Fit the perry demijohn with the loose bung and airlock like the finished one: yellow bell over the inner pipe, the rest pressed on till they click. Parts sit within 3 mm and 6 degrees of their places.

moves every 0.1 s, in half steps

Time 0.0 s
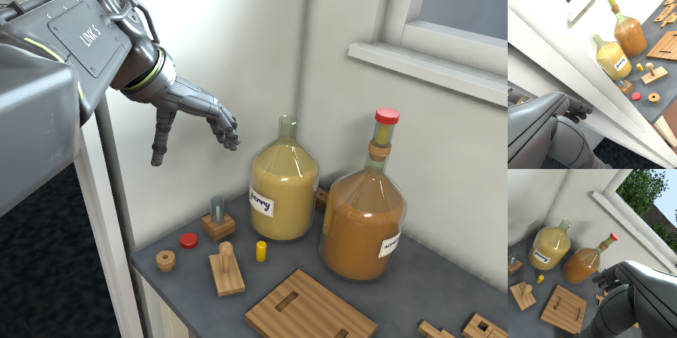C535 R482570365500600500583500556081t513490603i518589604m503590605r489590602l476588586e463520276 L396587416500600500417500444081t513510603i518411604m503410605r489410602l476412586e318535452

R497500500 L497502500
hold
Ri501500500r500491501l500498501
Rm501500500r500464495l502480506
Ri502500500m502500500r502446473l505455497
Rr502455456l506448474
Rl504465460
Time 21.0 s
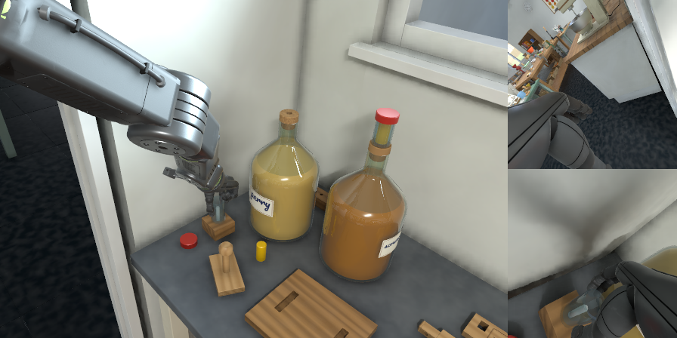C535 R484656439500600499544501590048t512509604i520569605m505569605r492533556l482533550e475559366 L358587431500600500469500405081t513510603i518411604m503410605r489410602l476412586e275535411

hold
hold
Rt500505500i500495500m500495500
hold
Rt500505500i500495500m500495500
Rt500504500i500495500m500495500
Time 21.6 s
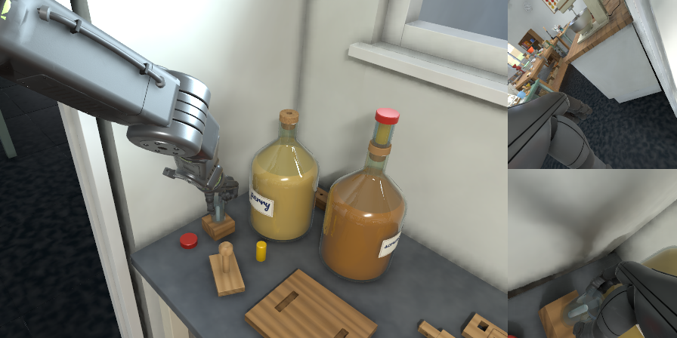C535 R484656439500600499544501590038t512514604i520564605m505564605r492533556l482533550e475559366 L358587431500600500469500405081t513510603i518411604m503410605r489410602l476412586e275535411

Rt500504500i500495500m500495500
Ri500495500m500495500
Rt500504500i500495500m500495500
Rt500501500i500499500m500499500
Rt501507499i500497499m500498499r500500499
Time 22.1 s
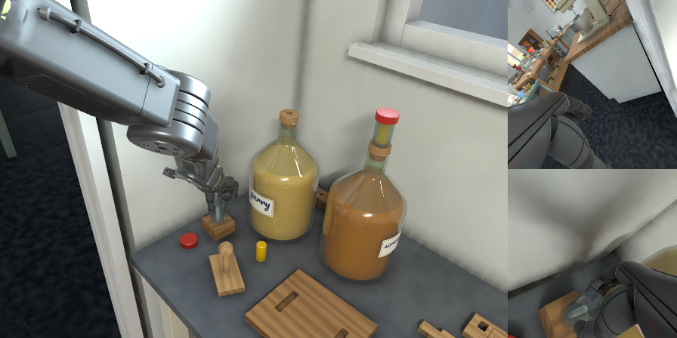C535 R484656439500600499544501590032t512515605i520560606m505560606r492533556l482533550e475559366 L358587431500600500469500405081t513510603i518411604m503410605r489410602l476412586e275535411

Rt501513498i499495499m500495498r500500497l500500498
Rt502516496i499493498m500493497l501500498
Rt501515497
R500490500t501515497i499491498m500492498r500500498l501500498
R500470500r500500498
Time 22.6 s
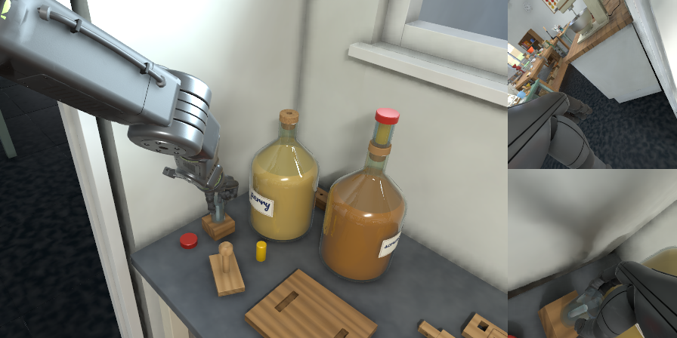C535 R484655439500600499544501590030t513517604i520560605m505559605r492533552l483533547e475559366 L358587431500600500469500405081t513510603i518411604m503410605r489410602l476412586e275535411

R500444500r500500498l500500498e547460486
R499426499e557448482
R499410499r500500498l500500498e561440477
R499392499e562432473
R499378499e561426472
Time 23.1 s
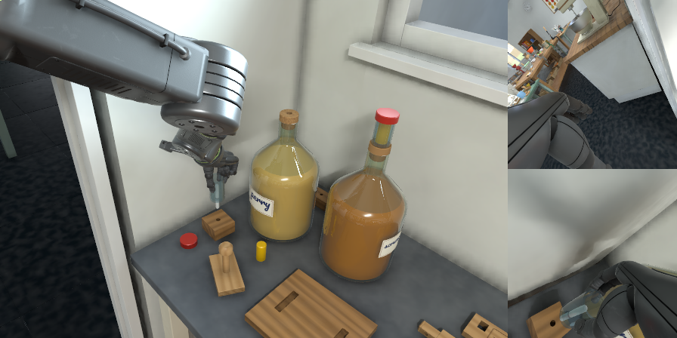C535 R484637439501600500544500590030t513517604i520559605m506559605r492533550l482533545e487548361 L358587431500600500469500405081t513510603i518411604m503410605r489410602l476412586e275535411

R499370499r500501498l500501499e555424472
R499368499e548426471
R499368499e541428473
R503368500500500500500e536430473
R510368501
